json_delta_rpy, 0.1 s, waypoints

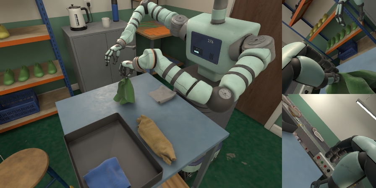R 516 -322 162, 49 21 -85, 77 34 53, 50, tips 13 8 105, 18 70 105, 4 71 105. L 536 -105 180, 17 -31 -93, -43 83 -36, 0, tips 14 -32 105, 18 -44 106, 5 -41 104. Base. Camera 818 510 576, -41 -68 -60, -85 53 -1

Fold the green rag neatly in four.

{"right": {"position": {"x": 0.0, "y": -0.4, "z": 0.5}, "rotation": {"roll": -0.1, "pitch": 0.0, "yaw": 0.5}, "grip": 0.61, "thumb": {"thumb_x": 0.1, "thumb_y": 0.9, "thumb_z": -0.1}, "index": {"index_x": 0.0, "index_y": -0.6, "index_z": 0.0}, "middle": {"middle_x": 0.0, "middle_y": -0.7, "middle_z": 0.0}}, "left": {"position": {"x": 27.9, "y": 35.6, "z": 20.0}, "rotation": {"roll": -3.1, "pitch": -1.7, "yaw": 13.6}, "thumb": {"thumb_x": 2.2, "thumb_y": -28.5, "thumb_z": -14.0}, "index": {"index_x": -2.4, "index_y": 20.2, "index_z": -10.4}, "middle": {"middle_x": -0.9, "middle_y": 6.3, "middle_z": -3.3}}, "base": {"forward": 0.3, "left": 0.2, "turn_left": 0.0}}
